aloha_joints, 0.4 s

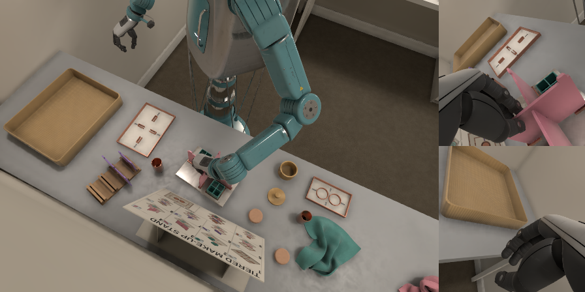R joints 50 50 -92 123 10 -73 88, 371 -180 154, 0 1 -100, 100 0 0, 20, tips 15 30 124, 24 64 125, 7 64 125. L joints -29 35 31 100 77 -76 -75, 232 443 114, -3 2 -100, -63 78 4, 0, tips 15 -39 124, 24 -52 126, 6 -53 125. Torso joints 471. Base. Camera 345 762 1009, -20 -40 -90, -94 33 6
[-0.512, 0.603, 0.539, 1.745, 1.345, -1.320, -1.312, 0.00, 0.015, -0.039, 0.124, 0.024, -0.052, 0.126, 0.006, -0.053, 0.125, 0.868, 0.877, -1.601, 2.153, 0.170, -1.274, 1.544, 0.20, 0.015, 0.030, 0.124, 0.024, 0.064, 0.125, 0.007, 0.064, 0.125, 0.471, 0.000, 0.000, 0.000]

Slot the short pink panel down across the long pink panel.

[-0.495, 0.594, 0.514, 1.702, 1.337, -1.302, -1.344, 0.00, 0.017, -0.057, 0.117, 0.021, -0.042, 0.122, 0.006, -0.046, 0.121, 0.870, 0.872, -1.601, 2.151, 0.173, -1.277, 1.543, 0.21, 0.015, 0.029, 0.124, 0.024, 0.064, 0.125, 0.007, 0.065, 0.125, 0.471, 0.000, 0.000, 0.000]
